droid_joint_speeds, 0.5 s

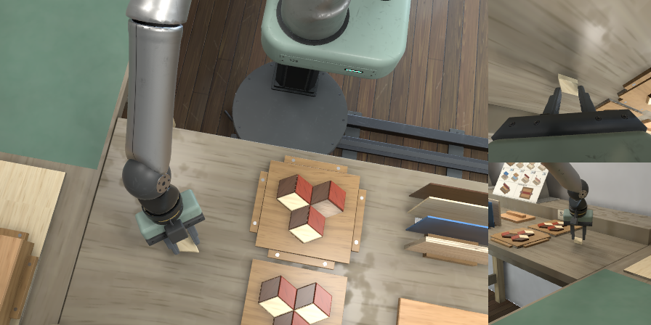R joints 51 43 36 99 -6 32 -57, 600 -170 37, 32 24 -92, -60 80 0, 33. Torso joints 508. Camera 700 -30 990, -28 -6 -96, -19 98 0

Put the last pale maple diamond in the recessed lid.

[-0.01, -0.29, 0.20, 0.42, 0.07, -0.10, -0.02, 0.80, 0.000]
